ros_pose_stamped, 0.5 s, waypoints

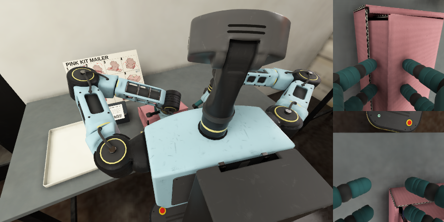R 331 -141 134, -4 17 -98, -19 97 18, 33, tips 19 -25 109, 19 25 110, -19 25 109, -19 -25 109. L 391 61 108, 49 10 -86, 85 16 50, 30, tips 19 24 130, 19 -22 130, -19 -22 130, -19 24 130. Base. Camera -160 160 701, 69 -16 -70, -22 -97 0
right_pose: {position: {x: 0.3305, y: -0.1407, z: 0.1343}, orientation: {x: 0.095, y: -0.991, z: -0.089, w: 0.009}}
right_gripper: {position: 0.0334}
right_thumb: {thumb_x: 0.0186, thumb_y: -0.0250, thumb_z: 0.1092}
right_index: {index_x: 0.0186, index_y: 0.0246, index_z: 0.1095}
right_middle: {middle_x: -0.0186, middle_y: 0.0251, middle_z: 0.1094}
right_ring: {ring_x: -0.0186, ring_y: -0.0250, ring_z: 0.1095}
left_pose: {position: {x: 0.3905, y: 0.0613, z: 0.1084}, orientation: {x: 0.615, y: 0.744, z: 0.202, w: 0.164}}
left_gripper: {position: 0.0301}
left_thumb: {thumb_x: 0.0185, thumb_y: 0.0245, thumb_z: 0.1303}
left_index: {index_x: 0.0186, index_y: -0.0218, index_z: 0.1297}
left_middle: {middle_x: -0.0186, middle_y: -0.0225, middle_z: 0.1298}
left_ring: {ring_x: -0.0186, ring_y: 0.0236, ring_z: 0.1298}
base: {forward: 0.0000, left: 0.0000, turn_left: 0.000}

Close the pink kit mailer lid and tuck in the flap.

right_pose: {position: {x: 0.3303, y: -0.1406, z: 0.1344}, orientation: {x: 0.097, y: -0.991, z: -0.096, w: 0.010}}
right_gripper: {position: 0.0336}
right_thumb: {thumb_x: 0.0186, thumb_y: -0.0255, thumb_z: 0.1092}
right_index: {index_x: 0.0186, index_y: 0.0249, index_z: 0.1090}
right_middle: {middle_x: -0.0186, middle_y: 0.0252, middle_z: 0.1096}
right_ring: {ring_x: -0.0186, ring_y: -0.0251, ring_z: 0.1096}
left_pose: {position: {x: 0.3804, y: 0.0593, z: 0.1033}, orientation: {x: 0.635, y: 0.769, z: 0.055, w: 0.046}}
left_thumb: {thumb_x: 0.0185, thumb_y: 0.0249, thumb_z: 0.1309}
left_index: {index_x: 0.0186, index_y: -0.0244, index_z: 0.1305}
left_middle: {middle_x: -0.0186, middle_y: -0.0249, middle_z: 0.1304}
left_ring: {ring_x: -0.0186, ring_y: 0.0245, ring_z: 0.1303}
base: {forward: -0.0001, left: -0.0002, turn_left: -0.001}
